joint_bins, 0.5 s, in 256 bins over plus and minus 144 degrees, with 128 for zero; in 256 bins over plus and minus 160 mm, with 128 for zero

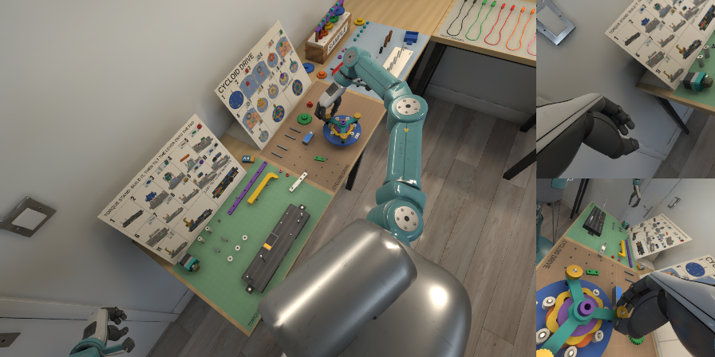R joints 121 79 -117 47 135 -88 -94, 441 -607 90, -1 0 -100, 51 86 0, 17, tips 15 30 124, 24 62 125, 6 63 125. L joints 119 67 -101 104 84 -58 23, 571 318 143, -1 0 -100, -95 30 1, 16, tips 15 -31 125, 24 -63 126, 7 -63 126. Torso joints 209. Base. Camera 156 47 916, 36 -33 -87, -83 -55 -13

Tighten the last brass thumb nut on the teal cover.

132 146 135 160 97 151 188 5 128 131 128 128 127 128 128 126 127 128 128 128 128 128 128 128 43 128 128 128 128 128 128 128 128 128 128 128 128 128
